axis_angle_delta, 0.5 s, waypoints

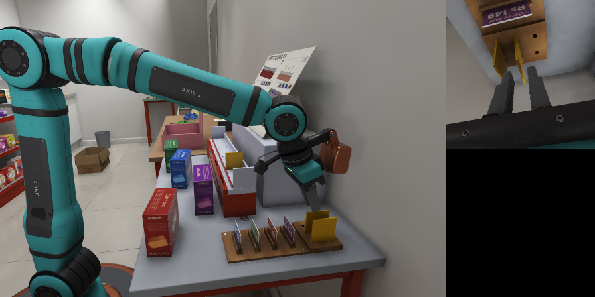R 731 -2 98, 36 8 -93, -22 97 0, 20. Camera 563 -544 399, -8 95 -29, 100 7 -2

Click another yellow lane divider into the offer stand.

position: 1.5 0.4 -3.8; rotation: -0.01 0.38 -0.92 0.5; gripper: 0.0
